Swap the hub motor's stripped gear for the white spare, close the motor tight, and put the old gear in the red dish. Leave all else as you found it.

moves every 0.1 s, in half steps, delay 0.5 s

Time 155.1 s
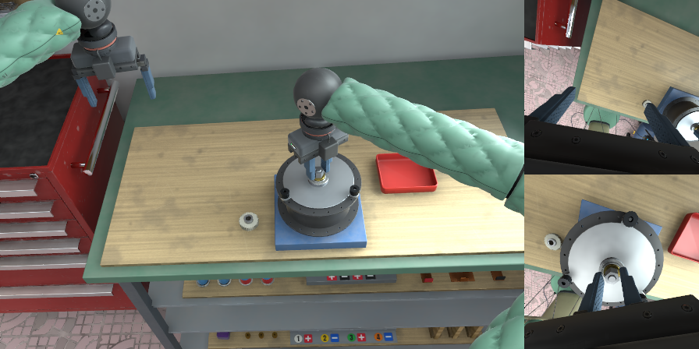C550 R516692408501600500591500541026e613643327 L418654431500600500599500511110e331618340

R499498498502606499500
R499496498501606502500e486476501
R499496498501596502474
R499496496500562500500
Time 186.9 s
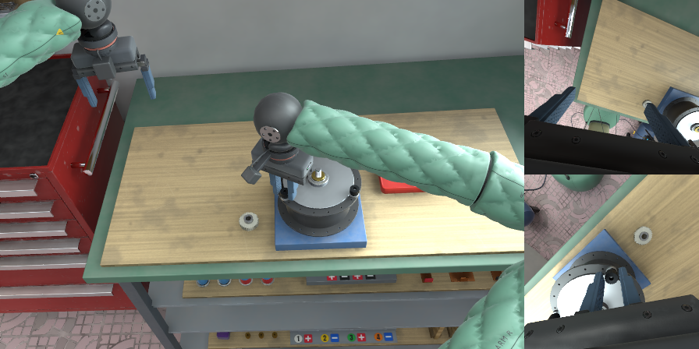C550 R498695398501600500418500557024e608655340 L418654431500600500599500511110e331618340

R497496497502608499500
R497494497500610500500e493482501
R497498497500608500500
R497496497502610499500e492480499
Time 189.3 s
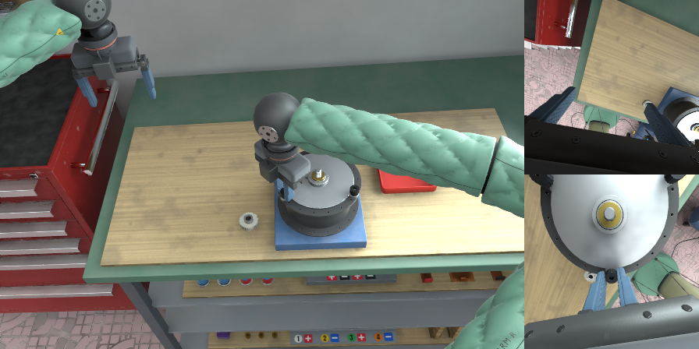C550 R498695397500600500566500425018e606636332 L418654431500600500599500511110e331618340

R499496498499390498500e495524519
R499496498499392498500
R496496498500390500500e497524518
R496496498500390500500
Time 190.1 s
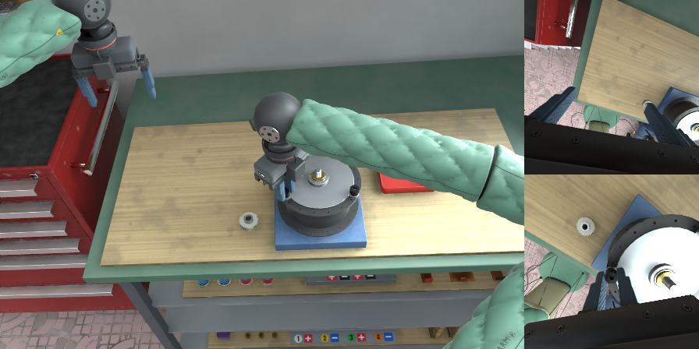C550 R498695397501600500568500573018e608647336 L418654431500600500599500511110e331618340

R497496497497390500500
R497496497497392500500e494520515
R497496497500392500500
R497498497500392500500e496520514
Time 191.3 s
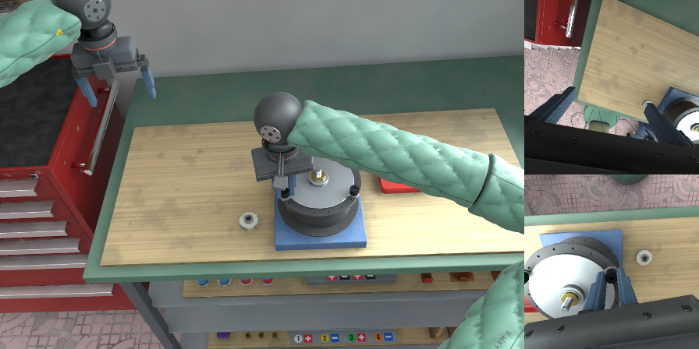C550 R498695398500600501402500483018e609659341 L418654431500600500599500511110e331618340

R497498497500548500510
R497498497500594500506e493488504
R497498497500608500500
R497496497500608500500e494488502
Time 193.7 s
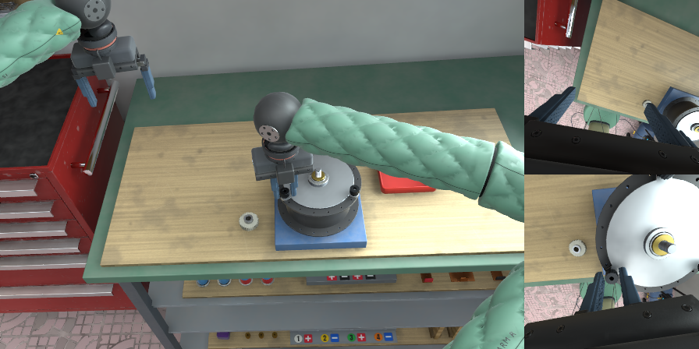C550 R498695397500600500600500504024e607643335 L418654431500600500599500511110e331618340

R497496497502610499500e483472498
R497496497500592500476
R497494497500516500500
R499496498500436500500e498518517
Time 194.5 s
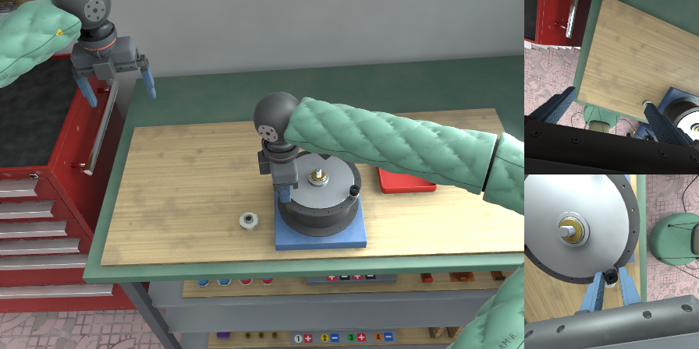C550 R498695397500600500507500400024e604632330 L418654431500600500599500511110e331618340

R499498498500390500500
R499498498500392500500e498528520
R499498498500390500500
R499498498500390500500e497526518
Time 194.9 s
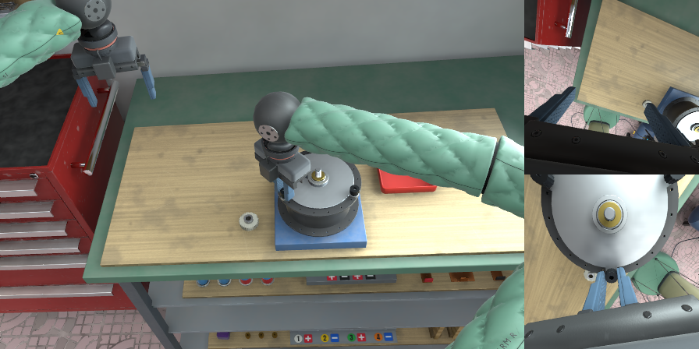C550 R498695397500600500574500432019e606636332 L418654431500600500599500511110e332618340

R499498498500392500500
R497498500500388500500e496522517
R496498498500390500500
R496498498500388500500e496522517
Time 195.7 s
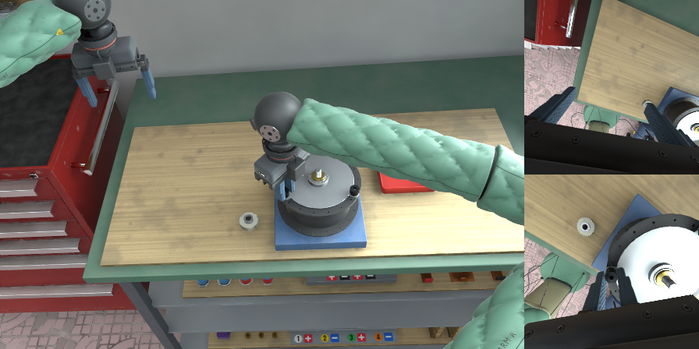C550 R498695397500600500569500573019e608647336 L418654431500600500599500511110e331618340

R497498497499392498500
R497498497500390500500e494520515
R497498497500390500500
R496496495500388500500e496522514
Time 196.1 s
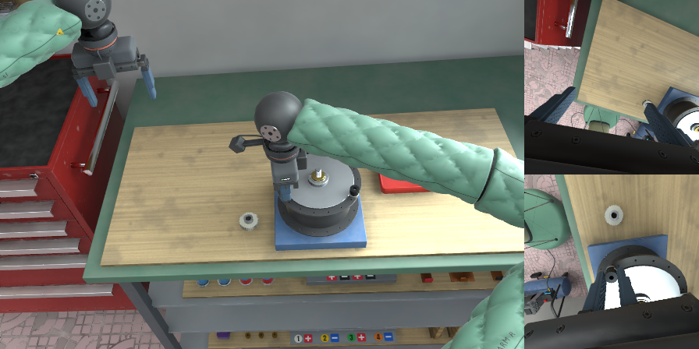C550 R498695397500600500492500600019e608651338 L418654431500600500599500511110e331618340

R497496497499390498500
R497494497499392498500e494520515
R497494497498392501500e496516511
R497494497500398500500
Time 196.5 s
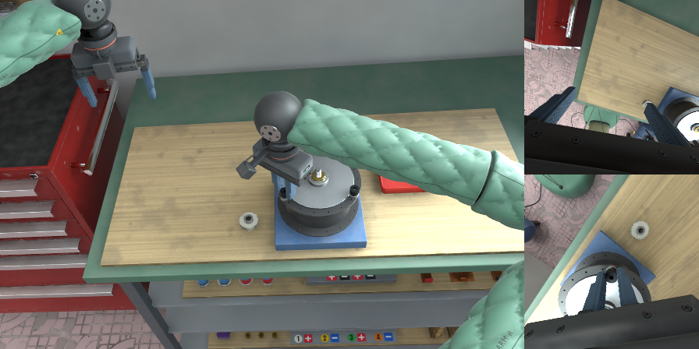C550 R498695398500600500415500553019e609655339 L418654431500600500599500511110e331618340

R499494496500434500500
hold
hold
hold
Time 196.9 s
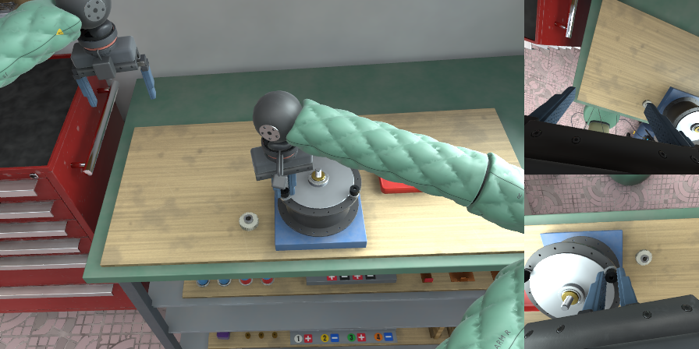C550 R498695398501600500402501482019e608659341 L418654431500600500599500511110e331618340

R497492497
R497488497500504500500
R497482497500520500500e491488505
R500474497500542500500
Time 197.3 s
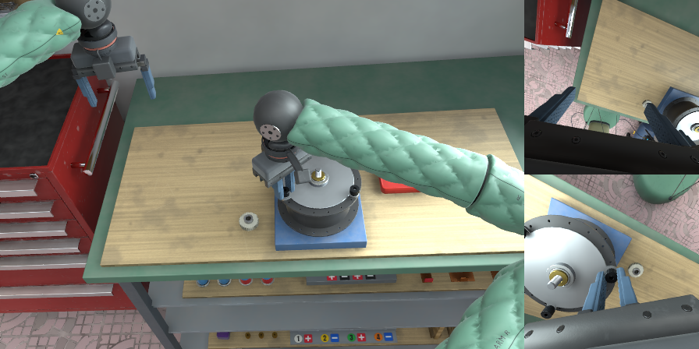C550 R498694397500600500422500438019e608661342 L418654431500600500599500511110e331618340

R510464497500560500500
R526458494500570500500
R552460491502574499500e523490468
R574472489502574499500e536498452
R597482485500576500500e549514439
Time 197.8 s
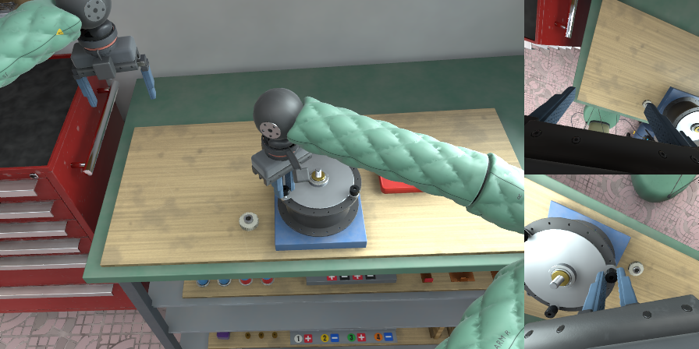C550 R498693397500600500420500440019e608659342 L418654431500600500599500511110e331618340

R609494485499574498500e555530434
R617504484499574498500e555536429
R614514484500574500500e551540427
R612522485502574499500
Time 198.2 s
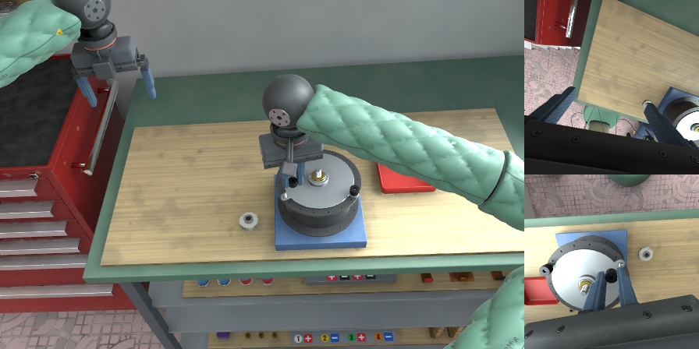C550 R504685397500600500401500490019e612656336 L418654431500600500599500511110e331618340

R611528484500576497500
R609538485499576498500
R607546485500576500500
R599558486502576499500
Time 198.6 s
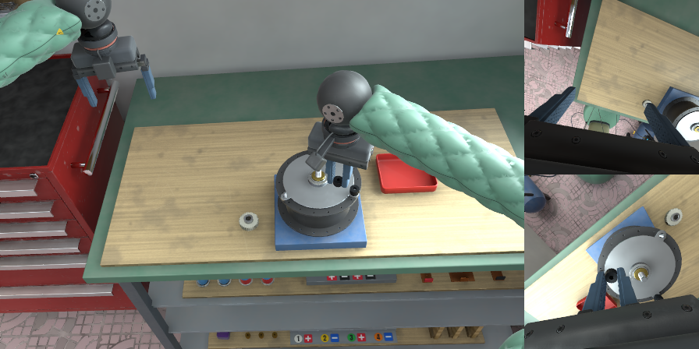C550 R528684394500600500411500546019e624662320 L419654431500600500599500511110e331618340

R591568488500576497500
R572572490500574497500
R556578493502574499500
R535574495500574500500
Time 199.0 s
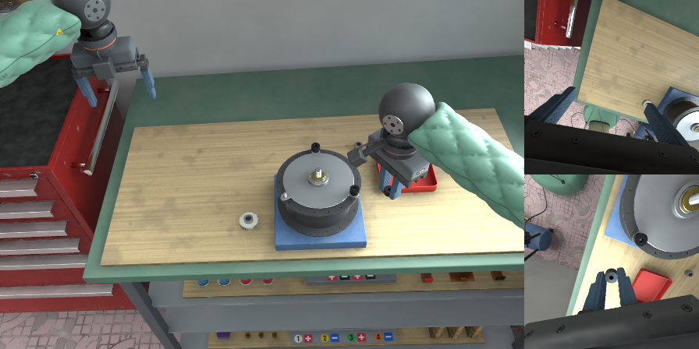C550 R553691391500600500451500587019e635673303 L418654431500600500599500511110e331618340

R517566496500576500500
R505550496502574499500
R500538497502574499500
R499526498500564500500
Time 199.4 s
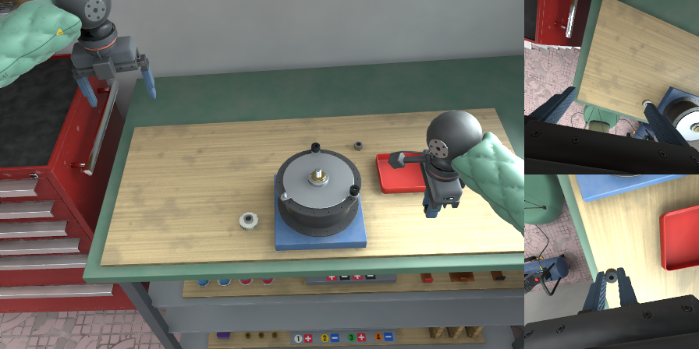C550 R571704389500600500500500600019e640684288 L418654431500600500599500511110e331618340

R497520497500550500500
R499510498501528502500
R499504498501510502512
hold
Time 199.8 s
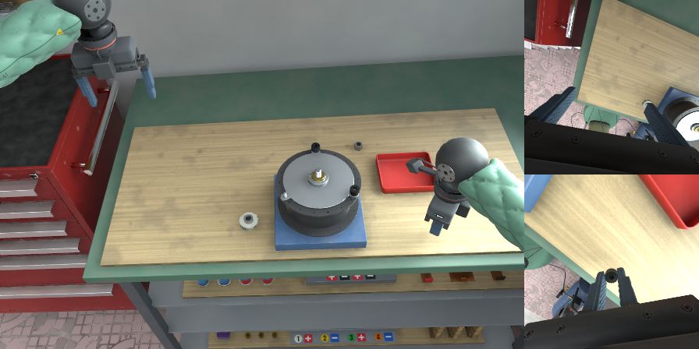C550 R578720388501600500554500584019e642689282 L418654431500600500599500511110e331618340

hold
hold
hold
hold
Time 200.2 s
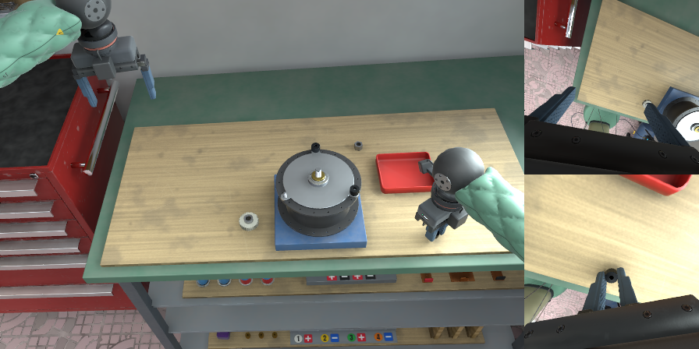C550 R578727388501600500584500554019e642690281 L418654431500600500599500511110e331618340

hold
hold
R499488498
R499480498500502500500
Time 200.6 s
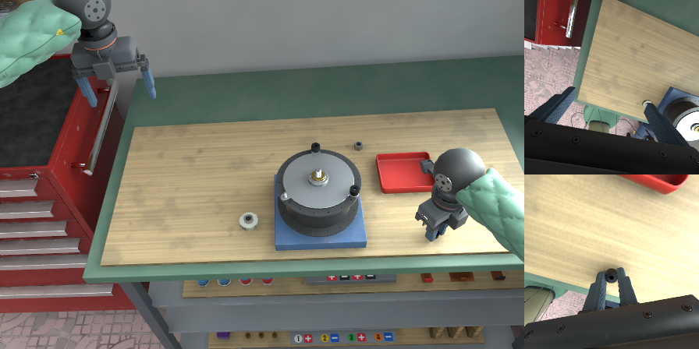C550 R578727388500600500585500552028e642690280 L418654431500600500599500511110e331618340

R497470497500518500500
R497460497500536500500
R494446499502550499500
R488434505500560500500
R471422516500566500500
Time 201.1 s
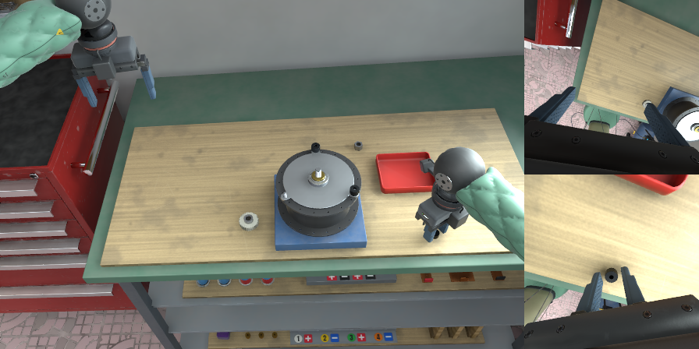C550 R579726388500600500586500552031e642690281 L418654431500600500599500511110e331618340

R456418526500566500500
R438416535500566500500
R425422544500566500500e467448592
R415434551500566500500e458442600
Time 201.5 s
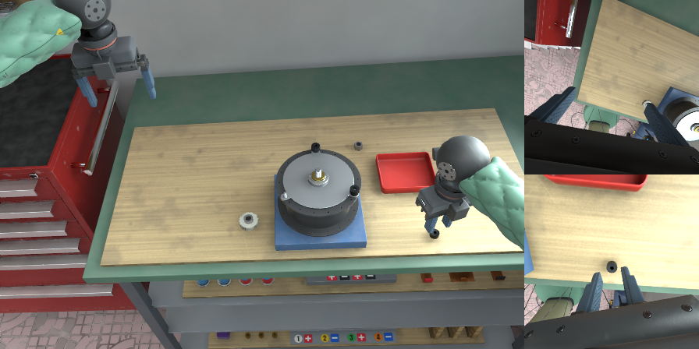C550 R578717388500600500597500524031e642688282 L418654431500600500599500511110e331618340

R412442554502566499500e453446598
R408454555500566500500e448450597
R405460557500566500500
R402468557500564500500
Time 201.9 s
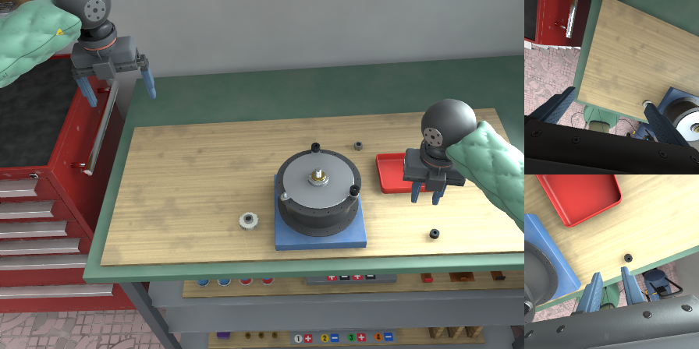C550 R570702394500600500598500481031e638682294 L418654431500600500599500511110e331618340

R402474557503564500500
R406482556503566500500e434462583
R415492551503564500500e436466573
R427500544503566500500e443474563
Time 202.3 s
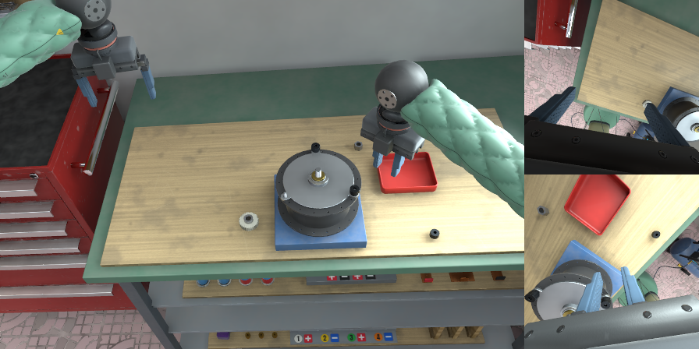C550 R551690406500600500577499436031e629670314 L418654431500600500599500511110e331618340

R443508534500564500500e453484549
R461514522500556500500
R478518511503542500500
R490510503503526500500
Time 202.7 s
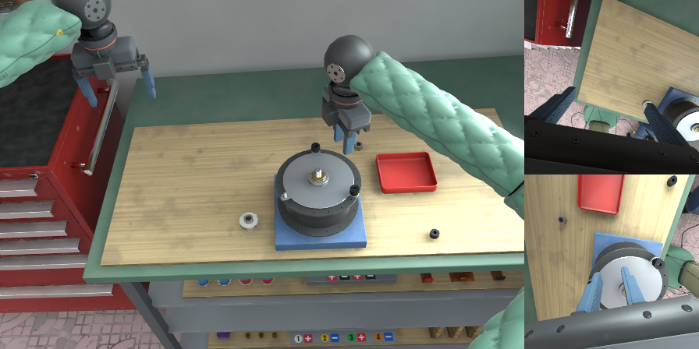C550 R530685419501600500537499407031e616660332 L418654431500600500599500511110e331618340

R496500498
R497496497
hold
R499500498500500500500
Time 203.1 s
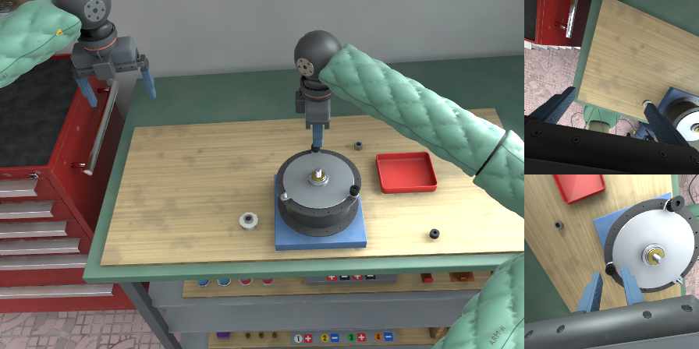C550 R517688428501600499487500401031e606656342 L418654431500600500599500511110e331618340

R499510498500504500500
R497520497500508500500
R497524497
R497524497
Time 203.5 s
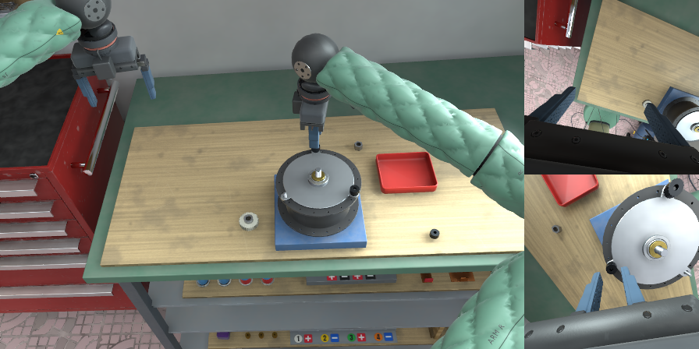C550 R516689428501600500480500402031e606656343 L418654431500600500599500511110e331618340

R497516497
R499506498
R499500498
hold
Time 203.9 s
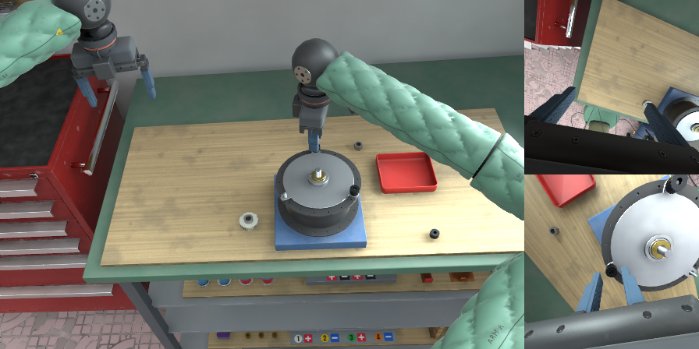C550 R516692429501600500476500403031e606657343 L418654431500600500599500511110e331618340

R497496497500500500469
hold
hold
hold
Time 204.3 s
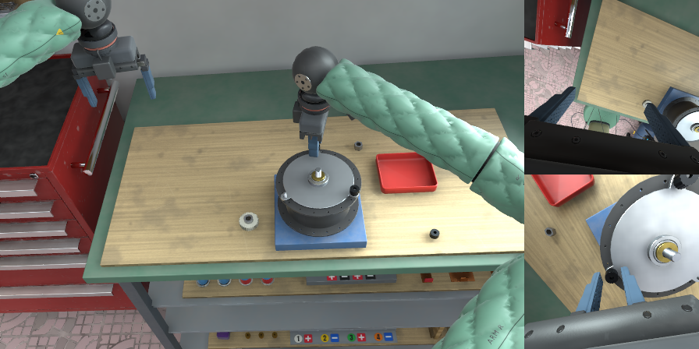C550 R516696429501600500476500403031e607659343 L418654431500600500599500511110e331618340

hold
hold
R497496497500494500500
R497496497500454500500e493506511
R497496497500410500500
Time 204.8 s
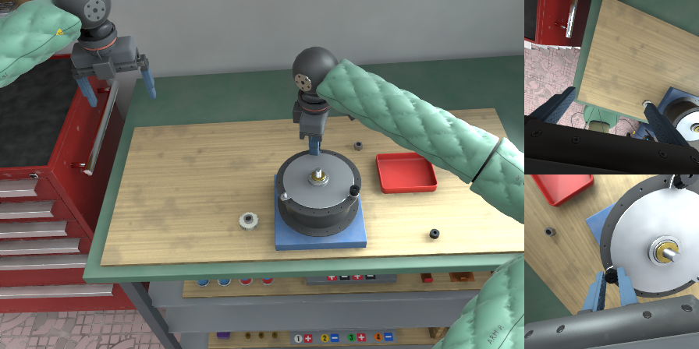C550 R516696429500600500476500403019e607659343 L418654431500600500599500511110e331618340

R499496498500394500500e495510509
R499496498500390500500
R499496498500390500500
R499496498500388500500e493516514
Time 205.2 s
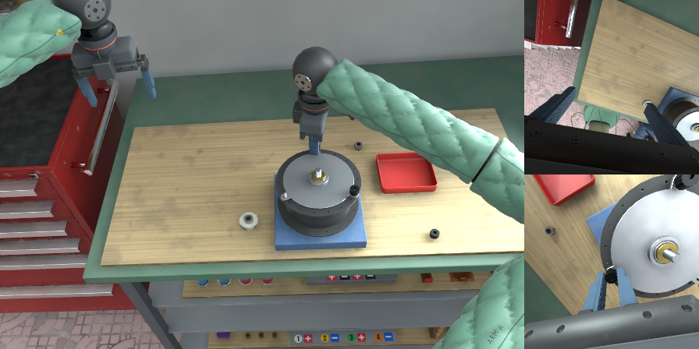C550 R516696429500600500482500402018e607659343 L418654431500600500599500511110e331618340

R499496498500392500500
R499496498499390498500e490516516
R497496500499390498500
R497496500500388500500e490510513
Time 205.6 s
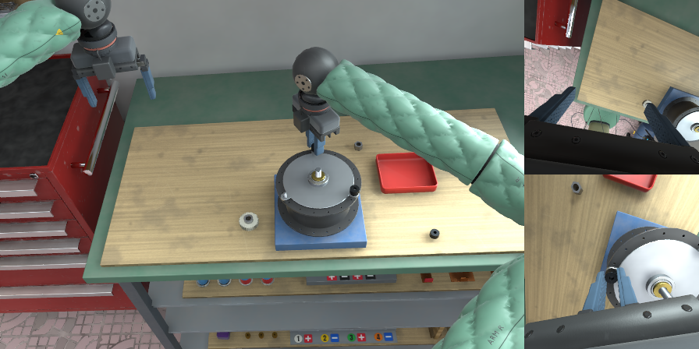C550 R516696428500600500559500419018e607661343 L418654431500600500599500511110e331618340

R497496500500388500500
R497496500500392500500
R497496500500392500500e492512512
R496496498500388500500
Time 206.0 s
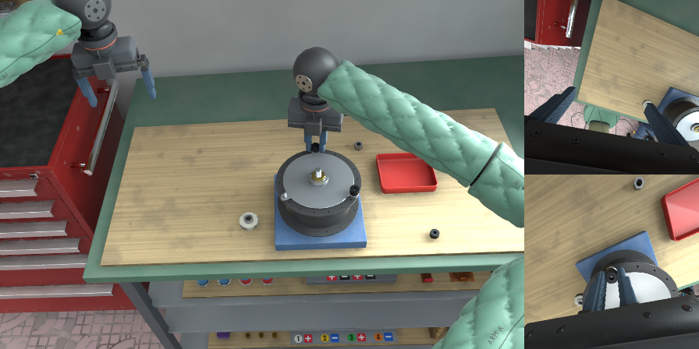C550 R516696428500600500599500489018e607664344 L418654431500600500599500511110e331618340

R496496498500390500500e492512512
R496496498500388500500
R496496498500390500500e490510513
R496496498499390498500
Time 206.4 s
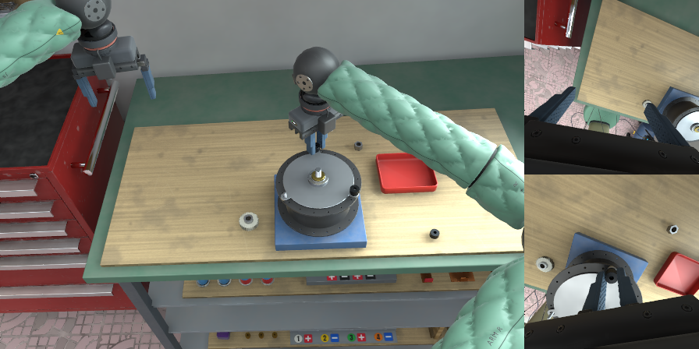C550 R516696428500600500575500566018e607666345 L418654431500600500599500511110e331618340

R495496497499392498500
R495496497498392501500e492514512
R495496497498390501500
R496496495500390500500e492512512
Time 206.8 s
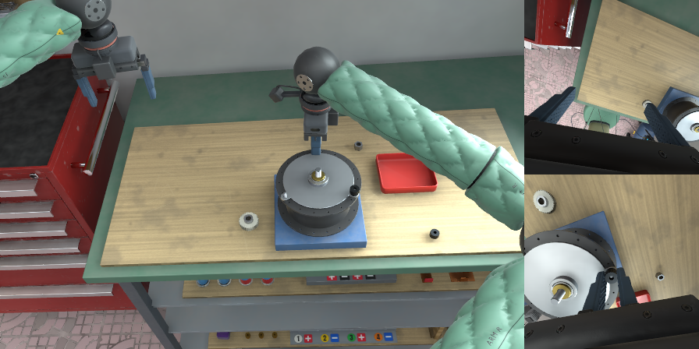C550 R516696428500600500511500599018e607668345 L418654431500600500599500511110e331618340

R496496495500390500500
R496496495499392498500e490514513
R496496495499388498500e490512513
R496496495500404500510
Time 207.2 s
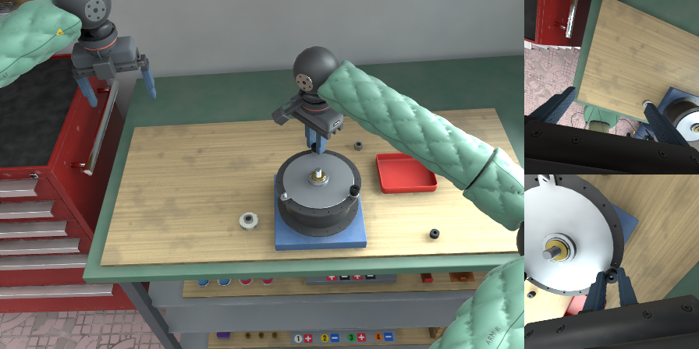C550 R516696429500600500426500567018e607670346 L418654431500600500599500511110e331618340

R496496495500484500506e490504510
R497496497499566498500
R499496498500602500500e492494506
R499498498500608500500
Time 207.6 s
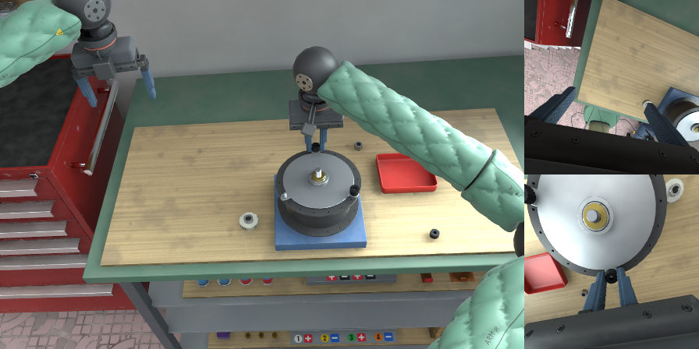C550 R516696429500600500401500490018e607672347 L418654431500600500599500511110e331618340

R499496498500610500500e494494505
R499496498500612500500
R497496497500610500500e494494505
R497498497500610500500
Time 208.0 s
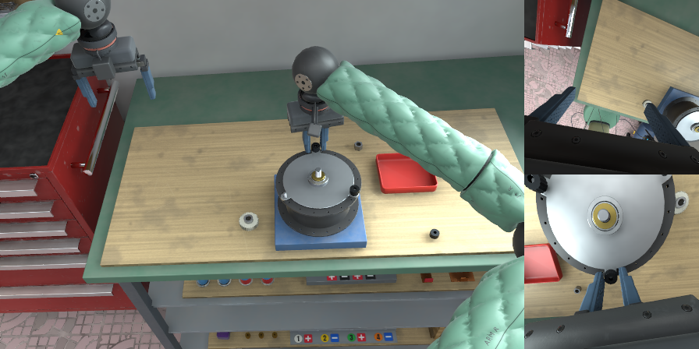C550 R516696428501600500400501496024e607673347 L418654431500600500599500511110e331618340

R497496497500608500500e494494505
R499496498500610500500
R499494498502610499500e492492506
R497498497502610499500
